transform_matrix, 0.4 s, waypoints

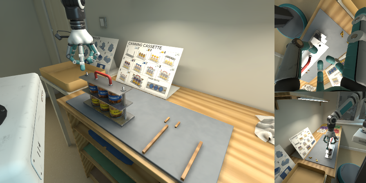R 328 437 1051, 0 0 -100, 100 6 0, 34, tips 0 -25 132, 113 -37 129, 14 20 132, -15 20 132, -113 -37 129. Base. Camera 227 -247 1252, 43 76 -48, 87 -49 -1
matrix: -0.058 0.998 0.001 0.328 0.998 0.058 0.005 0.437 0.004 0.001 -1.000 1.051; gripper: 0.034; thumb: 0.000 -0.025 0.132; index: 0.113 -0.037 0.129; middle: 0.014 0.020 0.132; ring: -0.015 0.020 0.132; little: -0.113 -0.037 0.129
base: 0.000 0.000 0.000

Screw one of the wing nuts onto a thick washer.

matrix: -0.058 0.998 -0.001 0.328 0.998 0.058 0.002 0.438 0.002 -0.001 -1.000 1.051; gripper: 0.044; thumb: 0.000 -0.034 0.139; index: 0.109 -0.035 0.133; middle: 0.020 0.028 0.139; ring: -0.021 0.028 0.139; little: -0.109 -0.035 0.133
